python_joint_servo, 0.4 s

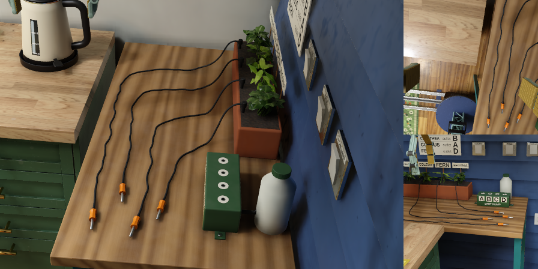R joints -1 30 87 -2 66 2, 819 0 335, -5 -3 -100, 0 -100 3, 165. Torso joints 153. Camera -330 -349 843, 81 -2 -59, 3 -100 7
arm.servo_j([-0.012, 0.522, 1.510, -0.031, 1.156, 0.029])
arm.gripper.move(0.165)
torso.move(0.153)

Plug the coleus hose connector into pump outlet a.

arm.servo_j([-0.014, 0.613, 1.492, -0.175, 1.355, 0.116])
arm.gripper.move(0.100)
